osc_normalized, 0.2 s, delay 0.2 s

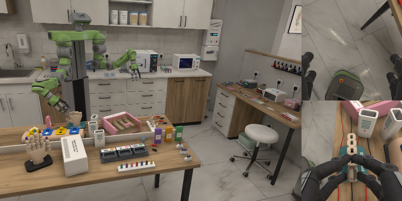R 513 -474 154, 42 55 -72, 80 -61 0, 0, tips 18 -8 144, 18 7 143, -18 15 146, -18 -15 146. L 542 283 261, 27 2 -96, 45 -89 10, 126, tips 18 74 147, 18 -74 147, -18 -74 147, -18 74 147. Base. Camera 1866 -1200 836, -56 74 -38, 78 62 5

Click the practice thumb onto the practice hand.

[0.000, 0.000, -0.006, 0.000, 0.000, 0.000, 1.00, 0.000, 0.000, 0.000, 0.000, 0.000, 0.000, 0.000, 0.000, 0.000, 0.000, 0.000, 0.000, 0.000, 0.000, 0.000, 0.000, 0.000, 0.000, -1.00, 0.000, 0.000, 0.000, 0.000, 0.000, 0.000, 0.000, 0.000, 0.000, 0.000, 0.000, 0.000, 0.000, 0.000, 0.000]
